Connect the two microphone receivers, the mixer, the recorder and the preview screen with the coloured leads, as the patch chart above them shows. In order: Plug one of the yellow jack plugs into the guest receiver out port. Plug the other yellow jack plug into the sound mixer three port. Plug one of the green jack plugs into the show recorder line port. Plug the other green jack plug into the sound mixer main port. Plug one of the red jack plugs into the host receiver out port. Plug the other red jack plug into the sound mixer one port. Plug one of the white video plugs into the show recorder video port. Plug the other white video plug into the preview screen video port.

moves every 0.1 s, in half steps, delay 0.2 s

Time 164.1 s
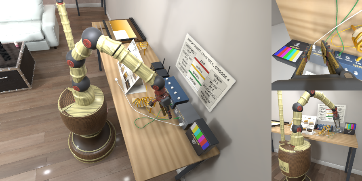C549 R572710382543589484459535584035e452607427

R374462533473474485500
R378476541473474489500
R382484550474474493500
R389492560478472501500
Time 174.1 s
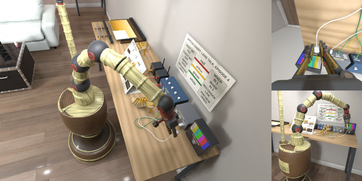C549 R579707345537593493463522590020e469617406

R578570492515506513500
R572568500509504512500
R561560509504502508500
R549548513500502504500
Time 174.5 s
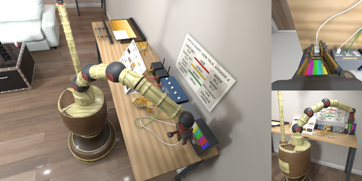C549 R596722341526597505467504594020e491638393

R533534514498502502500
R523522511
R510512507498500500500
R504506504
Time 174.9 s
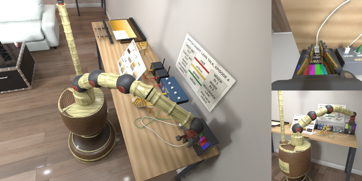C549 R607733342520598506468500595020e503652391

Re514534495
hold
hold
R498496504
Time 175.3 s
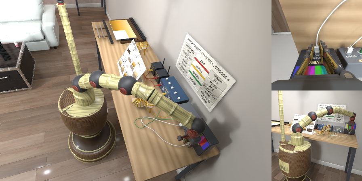C549 R609735343520598506468501595020e505656391

hold
hold
R496496502
R494496506
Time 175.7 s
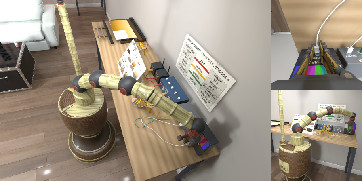C549 R610735343520598506468501595020e505656391

hold
hold
hold
hold
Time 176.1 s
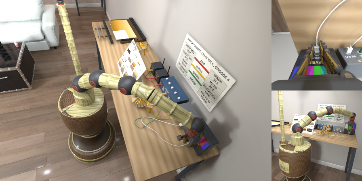C549 R609735344520598506468501595020e504655391

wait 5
R498494502
hold
R500494502
R502496504
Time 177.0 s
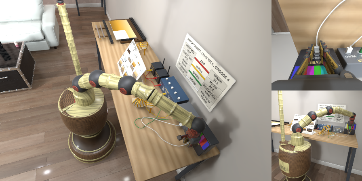C549 R609735344520598506468501595020e504655391

R502496504
R502496504
R504496506
R506496506
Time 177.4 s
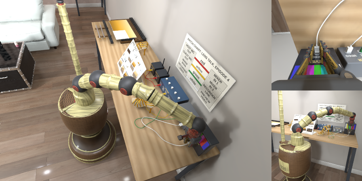C549 R610735344520598506468501595020e505656391

R508496508
R510496507
R514496507
R514496507
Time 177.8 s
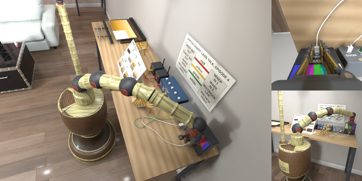C549 R611735344519598505468501595020e506658391

R514496507
hold
R504496506
R500496504
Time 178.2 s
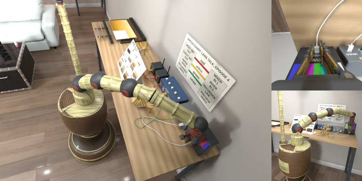C549 R612735344519598506468501595020e508660391

R496496502
R494496502500500498500
R492496502
hold
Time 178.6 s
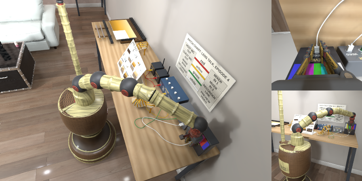C549 R612735344520598505468501595020e507659391

hold
R496494502500500500500
hold
hold
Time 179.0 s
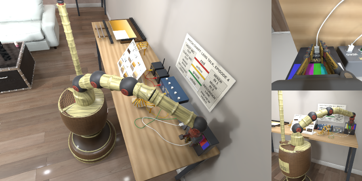C549 R612735344520598505468502595020e506657392

hold
R496496502
hold
hold
hold
R496496502500500500512
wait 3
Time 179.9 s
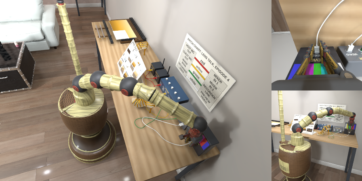C549 R612735344520598505468502595020e506658391

hold
hold
hold
R496490502
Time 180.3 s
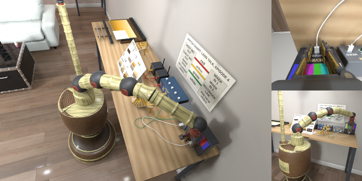C549 R612735344520598505468501595032e506658391

R494482502
R488466505498500496500
R480448507494502492500
R471430514487502487500
R459422522483502481500
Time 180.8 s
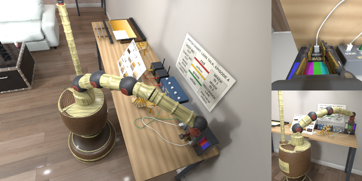C549 R612733345521598505468502595032e505655392

R451420525481502477500
R445418527479504473500
R443418529476504469500
R442422531474504469500
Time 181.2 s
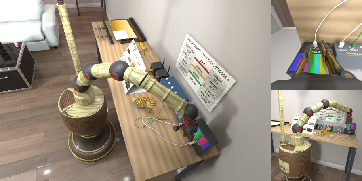C549 R604718348533594494471517594032e490634401

R445430527477502473500
R457446520483502479500
R475464511489502487500
R488482507
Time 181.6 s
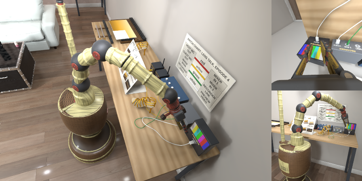C549 R592701355554580476480541589032e463614417

R494492504498500498500
hold
R496494502
hold
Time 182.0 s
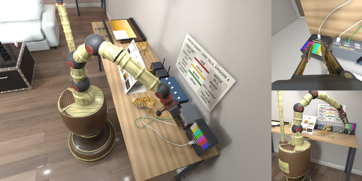C549 R590698356558577472482545588032e460613419

hold
hold
hold
hold
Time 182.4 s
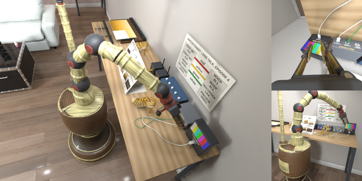C549 R589698356558577472482545588032e460613419

hold
hold
hold
hold
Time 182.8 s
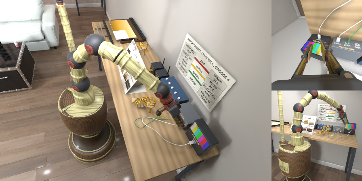C549 R589698356558577472482545588032e460613419

hold
hold
hold
hold
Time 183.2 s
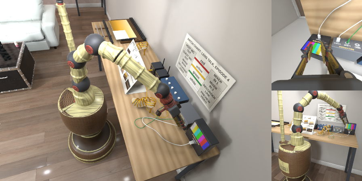C549 R589698356558577472482545588032e460613419

done
